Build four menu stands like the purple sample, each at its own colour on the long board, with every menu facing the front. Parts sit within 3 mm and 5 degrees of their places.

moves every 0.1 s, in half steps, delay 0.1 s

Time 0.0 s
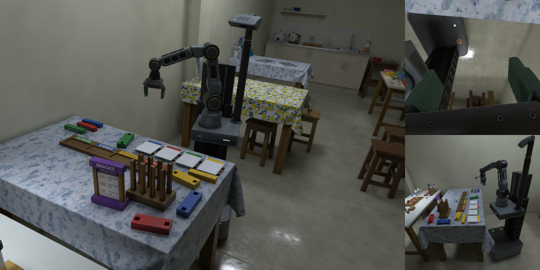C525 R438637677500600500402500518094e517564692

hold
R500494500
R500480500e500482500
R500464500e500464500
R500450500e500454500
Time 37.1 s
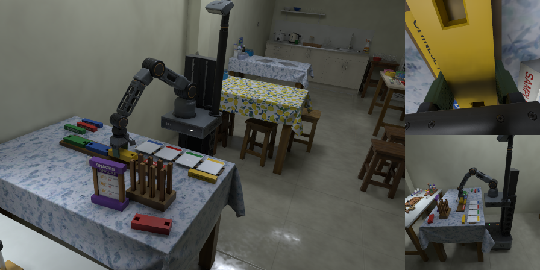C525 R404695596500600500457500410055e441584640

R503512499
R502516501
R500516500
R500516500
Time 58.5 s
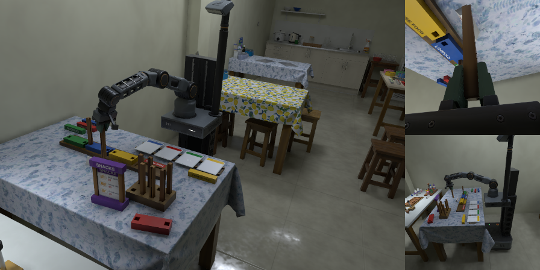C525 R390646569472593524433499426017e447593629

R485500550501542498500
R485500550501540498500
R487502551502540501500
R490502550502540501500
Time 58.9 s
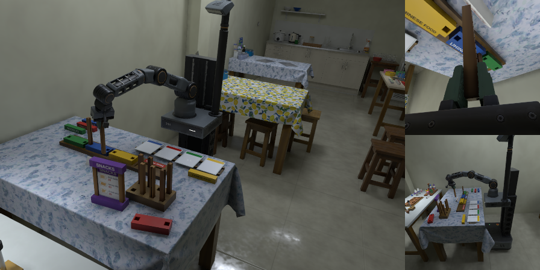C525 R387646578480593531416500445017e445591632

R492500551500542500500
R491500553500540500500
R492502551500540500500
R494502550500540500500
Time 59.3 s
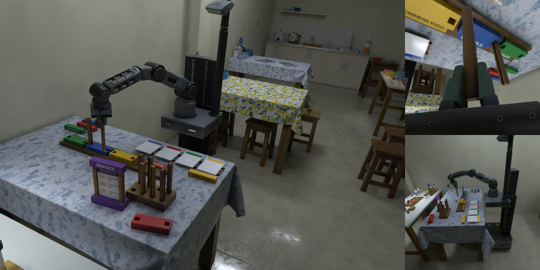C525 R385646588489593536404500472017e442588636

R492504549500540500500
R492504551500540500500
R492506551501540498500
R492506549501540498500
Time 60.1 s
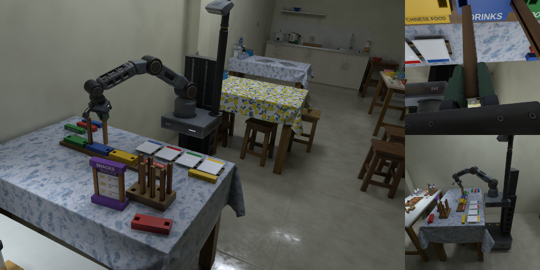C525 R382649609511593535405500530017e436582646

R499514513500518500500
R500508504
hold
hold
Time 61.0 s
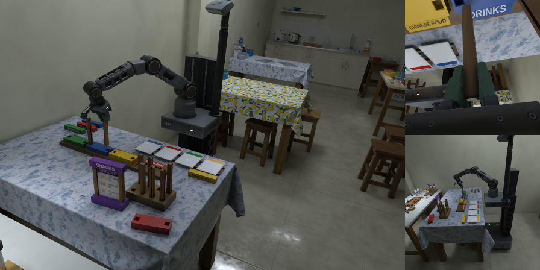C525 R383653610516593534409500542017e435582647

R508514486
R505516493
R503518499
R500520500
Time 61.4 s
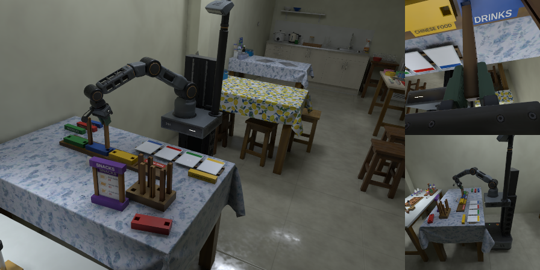C525 R384655607516593534410500543017e435584645

R500522500
R500524500
R500526500
R500524500
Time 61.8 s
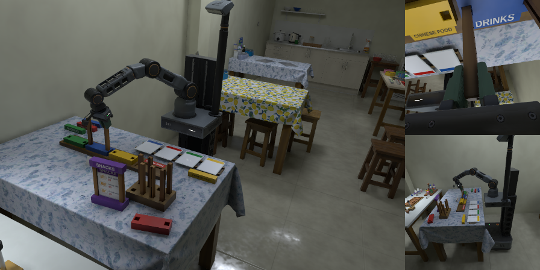C525 R385660607516593534410500543017e435586644

R500514500
hold
hold
R500502500500500500511
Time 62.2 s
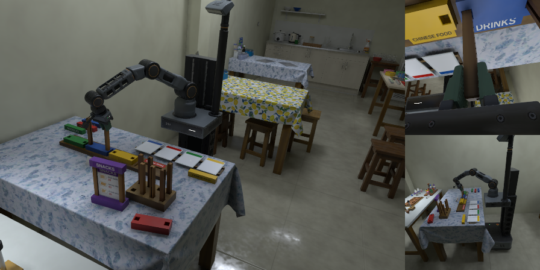C525 R385663607516593534410500543017e434587644

R500500500
hold
hold
hold
hold
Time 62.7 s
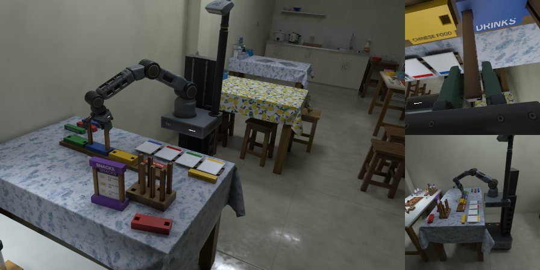C525 R385663607516593534410500543028e434587644

hold
hold
R500484500
R500466500
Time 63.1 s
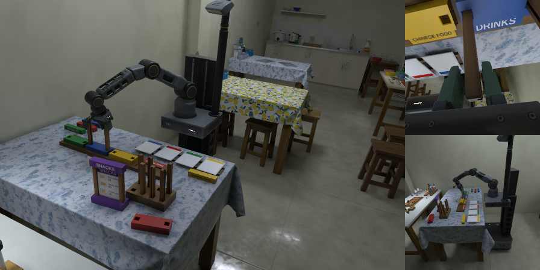C525 R385663607516593534410500543028e434587644

R500444500
R500432500500498500506
R501436498500492500500
R507450494501482498500
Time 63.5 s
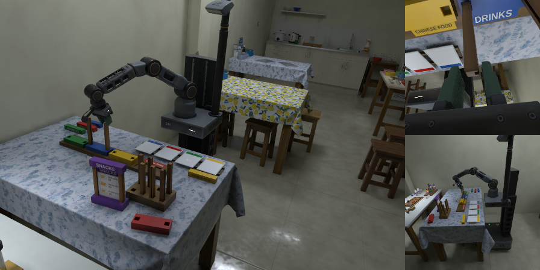C525 R384653607515593534409500542028e436583645

R517462481501472498500
R527470472500464500500
R536476465500460500500
R539482464500460500500
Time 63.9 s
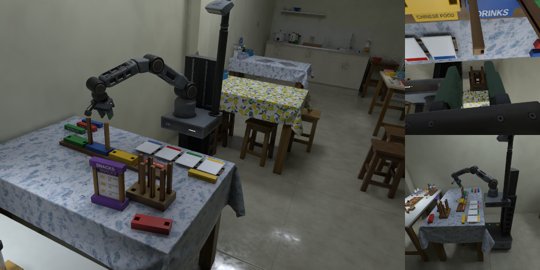C525 R389643603508593537402500521034e442578644

R538488462500460500500
R539492460500460500500
R539496460500460500500
R541496459500460500500
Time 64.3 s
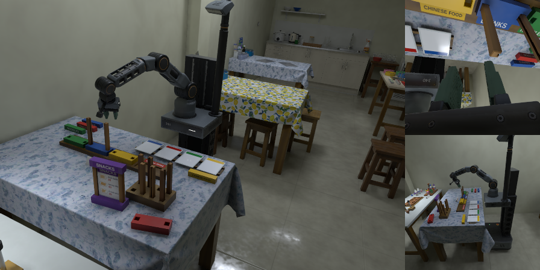C525 R397641595497593537400500491034e449575641

R541498461500462500500
R539498460500462500500
R540498458501460498500
R541500459501460498500
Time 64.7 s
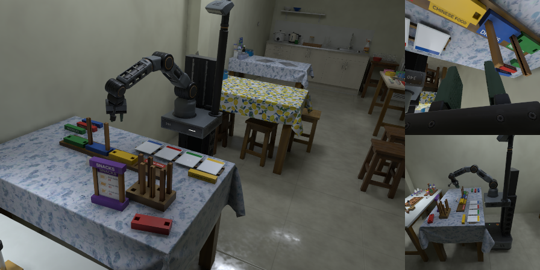C525 R404640587487593536406500467034e453574639

R541502459500460500500
R541502459498460499500
R539500458498460499500
R539502458500460500500
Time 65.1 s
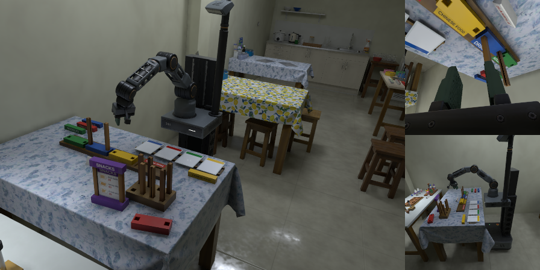C525 R414640578477593530421500438034e460573637

R541504459500460500500
R541504459500462500500
R541504459500460500500
R538504462500462500500
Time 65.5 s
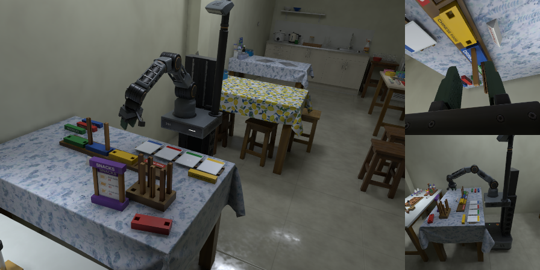C525 R422641570470593523439500421034e464573635

R524504475500476500500
R508500491
hold
hold
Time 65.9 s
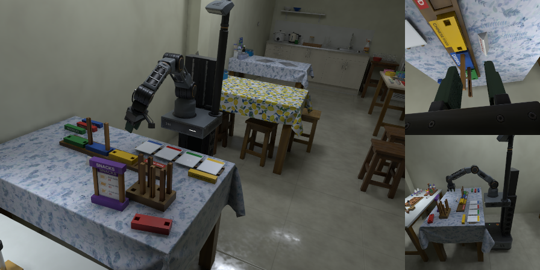C525 R427641565466592518455500411034e467574634

R518502484498484499500
R534504467500468500500
R542504457500460500500
R542506457500460500500
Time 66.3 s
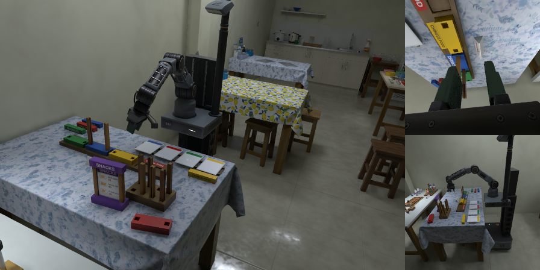C525 R430642561465593513465500406034e469574633

R542506457501460498500
R544506458500460500500
R542504457500460500500
R544506458500460500500
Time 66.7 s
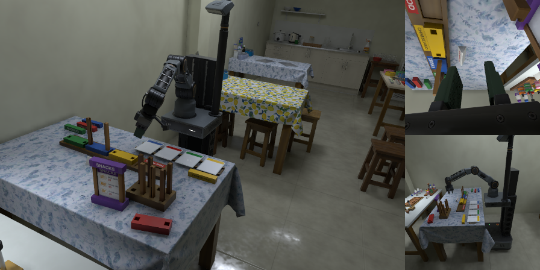C525 R439643552462593503493501400034e473575631

R542506457498460499500
R542506457498460499500
R541506459500460500500
R544508458501460498500
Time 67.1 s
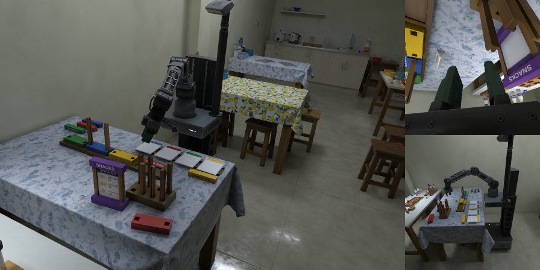C525 R448644543463593492522500403034e477577629

R544506458501460498500
R544506458500460500500
R543508460498460499500
R546508459498460499500
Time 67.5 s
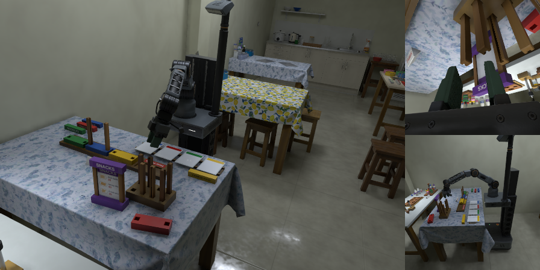C525 R457645535467593482550501413034e480581626

R544508458500460500500
R544510458500460500500
R543512460500460500500
R545512460498460499500
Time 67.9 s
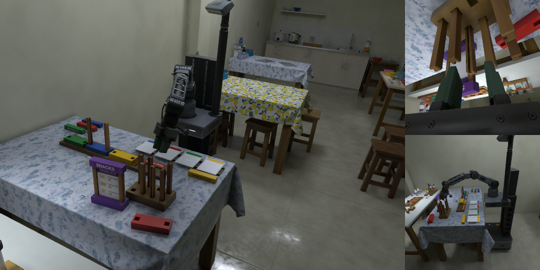C525 R467647526474593473572501431034e482586622

R542514463498464499500
R536516467500466500500
R525514478501474498500
R514512487501484498500
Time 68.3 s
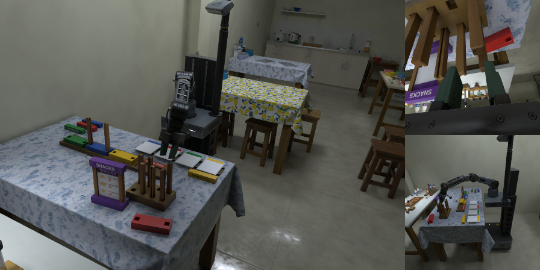C525 R475650518482593467588501453034e484594618

R505506493498492499500
hold
R500500500500500500500
hold
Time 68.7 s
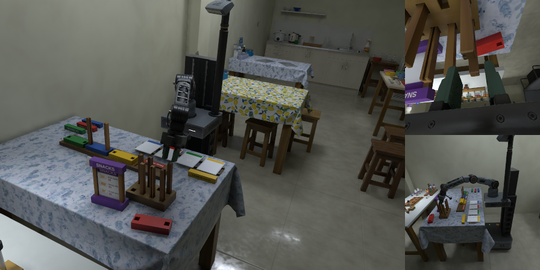C525 R477652516485593465592500460034e485596617

hold
R501512507
R503528514498500499500
R503544512
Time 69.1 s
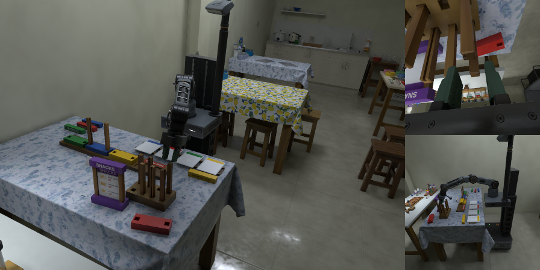C525 R477653517485593466592500460034e485596617

R502552505
R500552500
R500538500500500500466
R499522502
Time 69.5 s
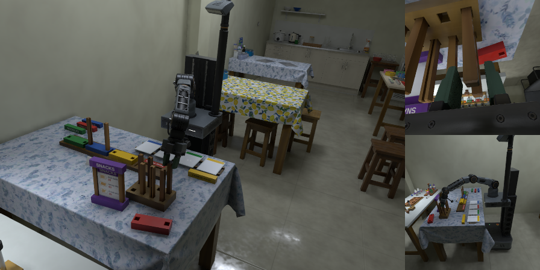C525 R478663518485593465592500460034e485596617

R500512500
hold
hold
hold
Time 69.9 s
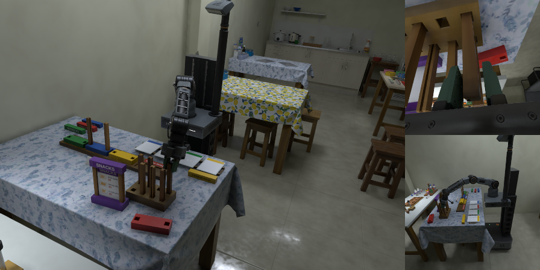C525 R478666518485593465592500460025e485597617

hold
hold
hold
R500484500
R500464500
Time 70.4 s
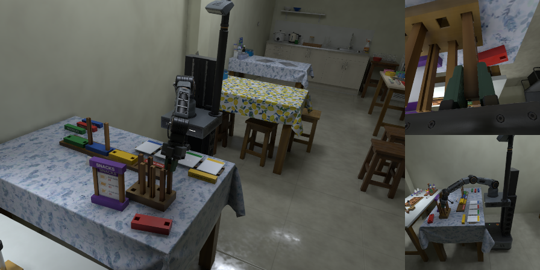C525 R478666518485593465592500460017e485597617

R500440500
R499430502
R497434503500506500500
R494450508500514500500
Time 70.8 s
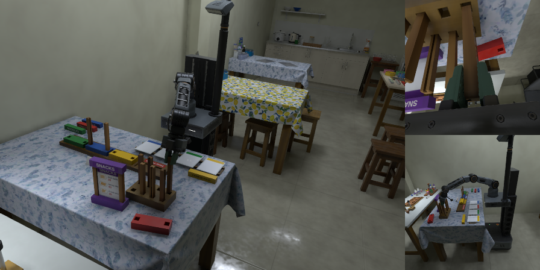C525 R478655518485593465592500460017e485593619

R486464522500526500500
R478472536500536500500
R474478546500540500500
R473486549500540500500
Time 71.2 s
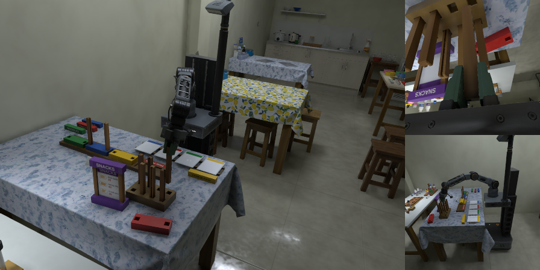C525 R475647523480593468584499445017e485587622

R472492551502540501500
R471494553502540501500
R471496553500540500500
R473496554500540500500
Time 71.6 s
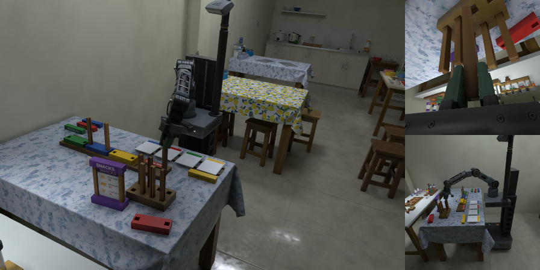C525 R469644533471593476564499423017e484578627

R473498554502540501500
R472500551502540501500
R471500553500542500500
R471500553500542500500
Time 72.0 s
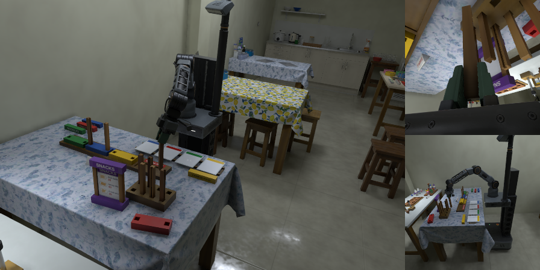C525 R463644545465593486536500407017e482571633

R471500553500540500500
R468502549500540500500
R466502549502540501500
R464500548502540501500
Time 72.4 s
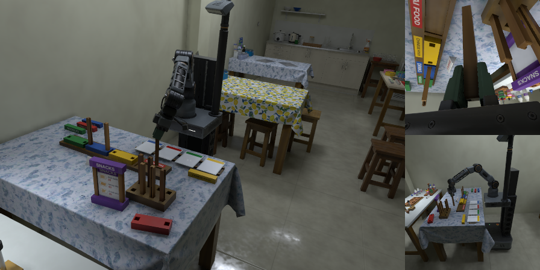C525 R457644555463593495511499401017e481568636

R465500546500540500500
R463500547500540500500
R462500545500540500500
R462502538500538500500
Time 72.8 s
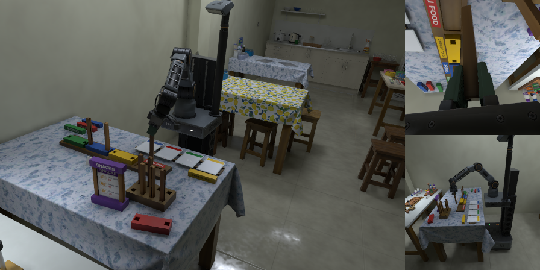C525 R450645565463593506481499402017e478566639

R476502525500524500500
R492500509
hold
hold
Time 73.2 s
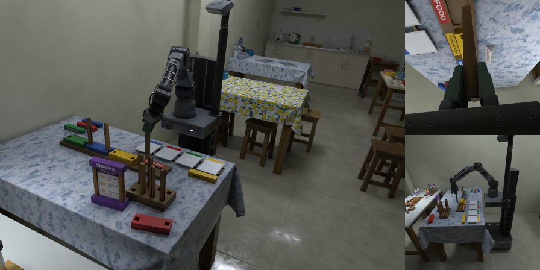C525 R445645570465593513464499407017e476565640

R483500515500516500500
R467500532500532500500
R457500540500540500500
R457502540500540500500
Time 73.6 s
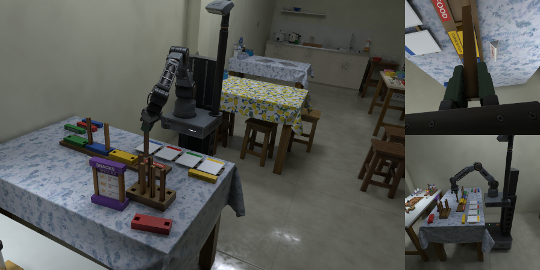C525 R440645574467593518451499413017e473565641

R458502538502540501500
R457502536502540501500
R455502535500540500500
R455500533500540500500
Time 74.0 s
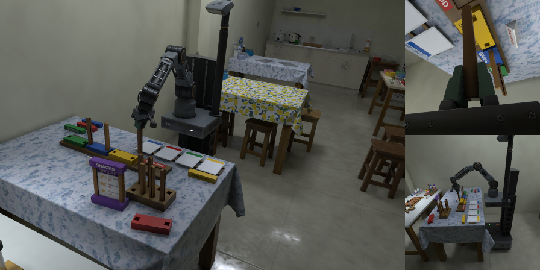C525 R432645582473593526430500429017e469565642

R455500533500540500500
R456502531500540500500
R455502533500540500500
R455500533500540500500
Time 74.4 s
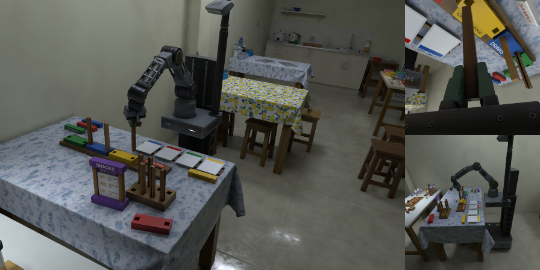C525 R422646589483593533411500455017e462567643

R454500531500540500500
R453502530500540500500
R453502528500540500500
R453502528502540501500
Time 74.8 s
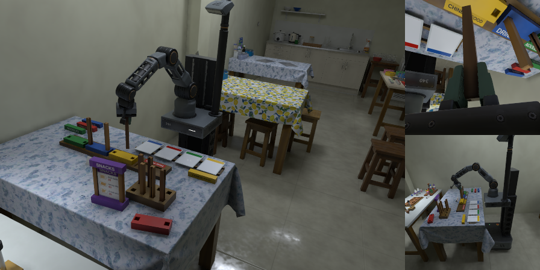C525 R413646595492593536402500479017e457568644

R453500528502540501500
R453502528500540500500
R453502528500540500500
R454502526500540500500
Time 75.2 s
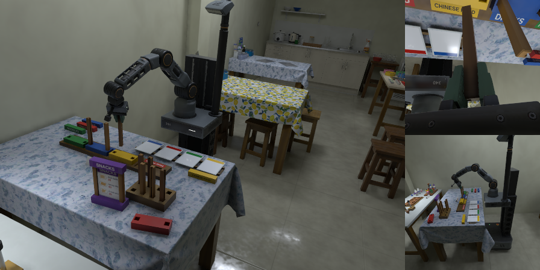C525 R404646601503593538400500508017e450571645

R456502522499538502500
R458500521499534502500
R469500517500526500500
R481500509500516500500
